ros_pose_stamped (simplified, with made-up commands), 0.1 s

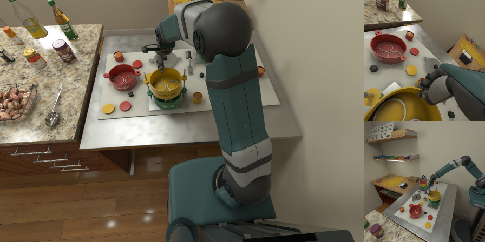R 609 222 159, -28 5 -96, 95 14 -27, 0, tips 15 41 123, 23 51 124, 7 53 124. Base. Head -4 62. Camera 4 169 764, 46 -4 -88, -7 -100 0
pose: {position: {x: 0.6092, y: 0.2217, z: 0.1588}, orientation: {x: -0.652, y: -0.744, z: 0.075, w: 0.125}}
gripper: {position: 0.0000}
thumb: {thumb_x: 0.0149, thumb_y: 0.0407, thumb_z: 0.1229}
index: {index_x: 0.0231, index_y: 0.0509, index_z: 0.1245}
middle: {middle_x: 0.0066, middle_y: 0.0526, middle_z: 0.1237}
base: {forward: 0.0000, left: 0.0000, turn_left: 0.000}
head: {pan: -0.074, tilt: 1.086}

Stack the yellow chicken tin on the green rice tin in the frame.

pose: {position: {x: 0.6090, y: 0.2213, z: 0.1379}, orientation: {x: -0.652, y: -0.744, z: 0.076, w: 0.126}}
thumb: {thumb_x: 0.0232, thumb_y: 0.0770, thumb_z: 0.1009}
index: {index_x: 0.0179, index_y: 0.0292, index_z: 0.1124}
middle: {middle_x: 0.0037, middle_y: 0.0313, middle_z: 0.1086}
base: {forward: 0.0002, left: 0.0000, turn_left: 0.000}
